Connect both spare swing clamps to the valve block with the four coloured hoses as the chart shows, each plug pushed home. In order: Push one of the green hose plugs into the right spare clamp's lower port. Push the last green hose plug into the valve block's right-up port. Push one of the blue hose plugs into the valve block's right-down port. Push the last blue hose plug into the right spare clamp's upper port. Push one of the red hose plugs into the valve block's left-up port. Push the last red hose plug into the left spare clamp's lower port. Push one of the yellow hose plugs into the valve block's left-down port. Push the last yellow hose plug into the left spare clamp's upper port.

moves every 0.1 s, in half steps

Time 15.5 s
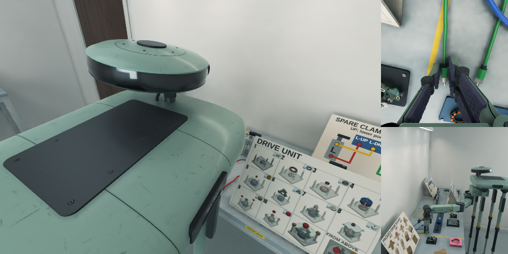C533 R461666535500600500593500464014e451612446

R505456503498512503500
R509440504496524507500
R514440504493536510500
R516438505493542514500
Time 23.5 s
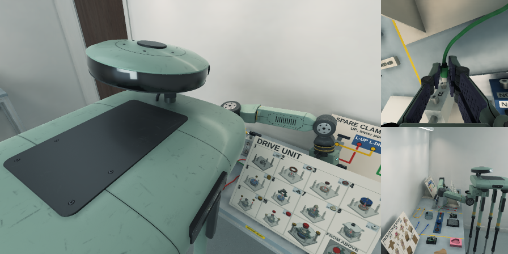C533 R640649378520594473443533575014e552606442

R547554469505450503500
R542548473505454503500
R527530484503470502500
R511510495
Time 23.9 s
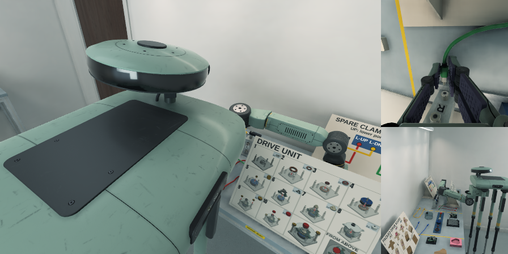C533 R648659373523596483423528557014e560605435

hold
hold
hold
hold
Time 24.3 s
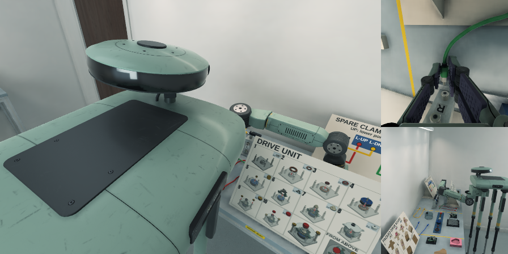C533 R648659373523596483422529556014e560605435

hold
hold
hold
R504500508
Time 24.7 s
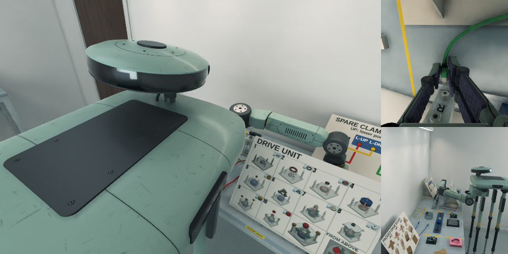C533 R648659373523596483422529556014e560605435

R508502513
R511504517
R509504516
R510502514
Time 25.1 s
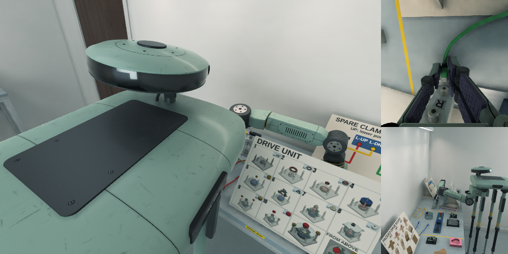C533 R650660376523596483422529556014e560606435

R508500510
R506500509
R508500510
R508500513
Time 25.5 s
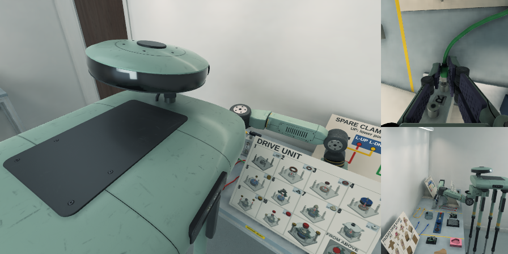C533 R651660378523596483422529556014e560606435

R508500513
R510500514
R512500515501500498500
R512500515
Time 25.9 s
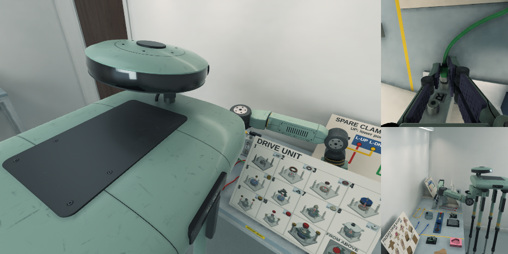C533 R652660379522596482423529556014e560607435

hold
R507500507
R502500504
R500500500
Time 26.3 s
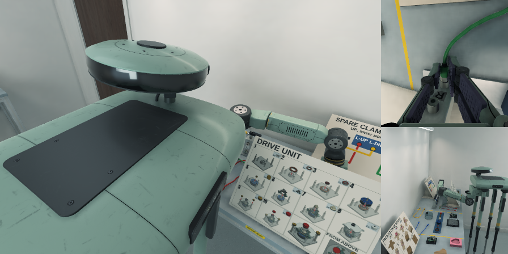C533 R652660379523596483423529556014e560607435

R498500499
hold
R498500499
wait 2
R498500499500500500516
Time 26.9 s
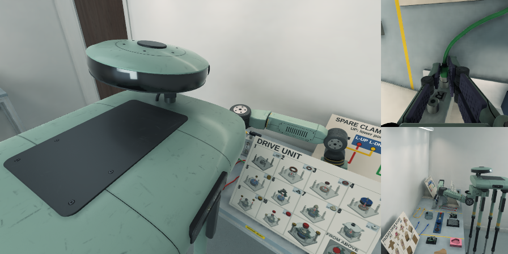C533 R652660379524596483423529556014e560606436

hold
hold
hold
hold
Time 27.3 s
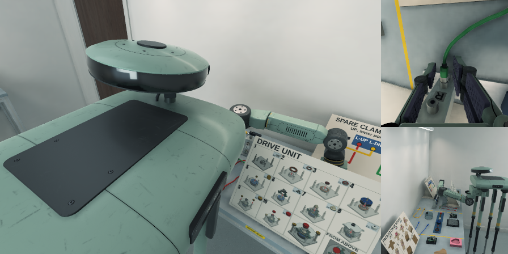C533 R652660379524596483423529556030e560606436

hold
R494488498
R483468501
R456454509501492503500
